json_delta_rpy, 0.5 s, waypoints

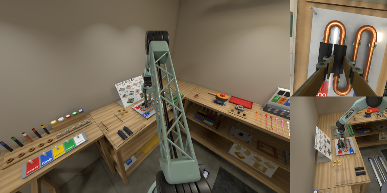R 705 -555 51, 0 0 -100, -100 2 0, 32. Base. Camera 43 147 759, 60 -60 -53, -71 -71 0

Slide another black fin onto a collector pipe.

{"arm": {"position": {"x": -4.8, "y": 17.1, "z": 41.1}, "rotation": {"roll": 0.0, "pitch": 0.0, "yaw": 4.1}}}
